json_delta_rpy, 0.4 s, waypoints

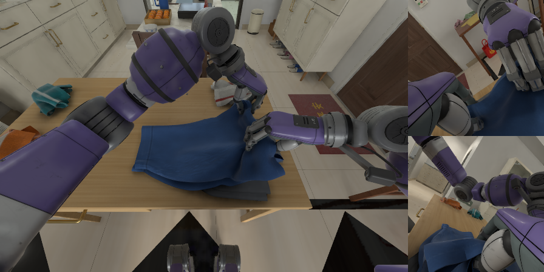R 361 -120 916, 9 46 -88, 31 83 46, 1, tips 14 39 124, 20 55 125, 3 55 125, -14 51 123. L 485 -118 918, 0 1 -100, -1 100 1, 1, tips 15 -41 123, 21 -58 126, 4 -57 125, -13 -52 122. Base. Head 0 54. Camera 182 0 1216, 58 0 -81, 0 -100 0

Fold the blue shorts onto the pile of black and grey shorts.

{"right": {"position": {"x": -1.4, "y": -42.3, "z": -29.6}, "rotation": {"roll": -0.1, "pitch": 1.3, "yaw": -6.4}, "grip": 0.00, "thumb": {"thumb_x": 7.5, "thumb_y": 40.3, "thumb_z": -24.0}, "index": {"index_x": 0.1, "index_y": -24.2, "index_z": -12.2}, "middle": {"middle_x": 1.5, "middle_y": -14.1, "middle_z": -7.4}, "ring": {"ring_x": 1.2, "ring_y": -5.5, "ring_z": -2.5}}, "left": {"position": {"x": -0.1, "y": -41.2, "z": -32.1}, "rotation": {"roll": -0.2, "pitch": -0.3, "yaw": 0.1}, "grip": 0.00, "thumb": {"thumb_x": 6.7, "thumb_y": -38.4, "thumb_z": -23.3}, "index": {"index_x": -1.6, "index_y": 26.0, "index_z": -13.0}, "middle": {"middle_x": 0.8, "middle_y": 12.9, "middle_z": -6.5}, "ring": {"ring_x": 0.2, "ring_y": 0.9, "ring_z": -0.4}}, "base": {"forward": -0.1, "left": 0.1, "turn_left": 0.0}}
